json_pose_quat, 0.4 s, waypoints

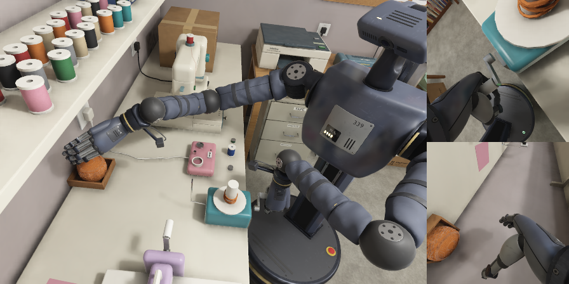R 728 -462 957, 44 -75 -50, 86 50 0, 96, tips 15 -18 120, 21 112 121, 4 112 122, -13 113 118, -28 110 98. L 306 -69 752, -35 -36 -86, -61 -61 50, 0, tips 17 -41 105, 19 -52 108, 7 -44 65, -10 -42 58, -21 -41 53. Camera 848 154 1506, -53 -51 -68, -75 66 9
{"right": {"position": [0.728, -0.462, 0.957], "rotation": [0.433, 0.433, 0.751, -0.248], "gripper": 0.096, "thumb": [0.015, -0.018, 0.120], "index": [0.021, 0.112, 0.121], "middle": [0.004, 0.112, 0.122], "ring": [-0.013, 0.113, 0.118], "little": [-0.028, 0.110, 0.098]}, "left": {"position": [0.306, -0.069, 0.752], "rotation": [0.241, 0.892, -0.368, -0.099], "gripper": 0.000, "thumb": [0.017, -0.041, 0.105], "index": [0.019, -0.052, 0.108], "middle": [0.007, -0.044, 0.065], "ring": [-0.010, -0.042, 0.058], "little": [-0.021, -0.041, 0.053]}}

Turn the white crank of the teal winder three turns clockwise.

{"right": {"position": [0.728, -0.461, 0.956], "thumb": [0.016, -0.018, 0.120], "index": [0.021, 0.111, 0.121]}, "left": {"position": [0.348, -0.026, 0.717], "rotation": [0.239, 0.894, -0.366, -0.098], "thumb": [0.018, -0.043, 0.104], "index": [0.021, -0.050, 0.106], "middle": [0.006, -0.044, 0.068], "ring": [-0.010, -0.041, 0.059], "little": [-0.021, -0.040, 0.054]}}
